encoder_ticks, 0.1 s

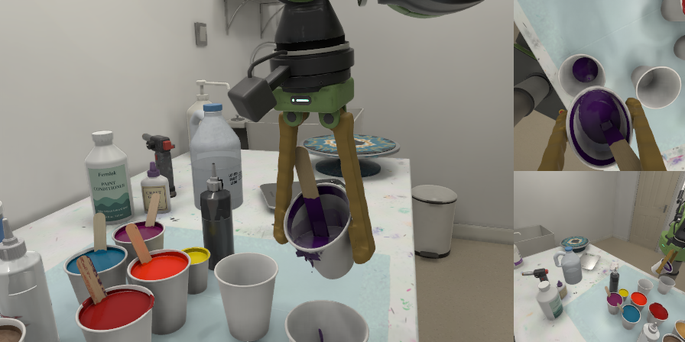R joints -69 21 158 -8 93 113, 237 396 164, 9 -10 -99, 71 71 -1, 69. Torso joints 354. Camera -90 527 340, 94 -19 -29, -21 -98 -3
1267,2291,3847,1959,3110,3339,69,354

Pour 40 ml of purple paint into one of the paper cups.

1319,2299,3805,1964,3094,3279,63,354
